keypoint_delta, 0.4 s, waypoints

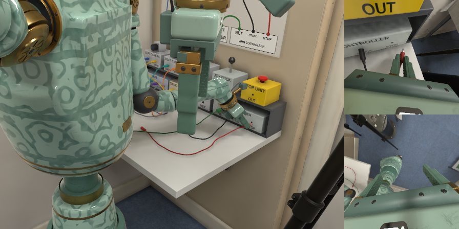R 35 160 374, 0 100 0, -21 0 -98, 110. L 313 552 1101, 63 76 15, 26 -2 -97, 10. Base. Camera 611, 2 43 90, 100 -4 0

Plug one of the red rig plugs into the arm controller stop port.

R500500499500500501500500501 L516489486466518540462518516 B500500500
